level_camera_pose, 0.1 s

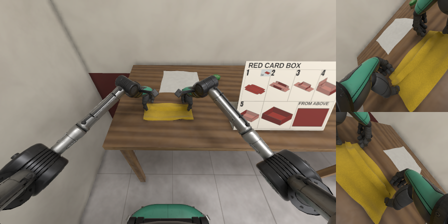R 97 475 471, 1 100 0, -30 0 95, 45, tips 15 17 124, 21 77 125, 4 77 125, -12 77 121, -28 80 109. L -101 475 473, 1 100 1, -32 1 -95, 46, tips 15 -16 124, 21 -77 126, 4 -77 125, -12 -77 122, -28 -79 109. Base. Head 0 42. Camera 1305, 0 75 66, 100 0 0
R524619368501600500470500595045t500500500i500500500m500500500r500500500l500500500 L475619368501600501468501405046t500500500i500500500m500500500r500500500l500500500 B500500500 E500500

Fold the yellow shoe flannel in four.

R524618369501600500470500595045 L475619369500600501468501405046r499500500 E499500
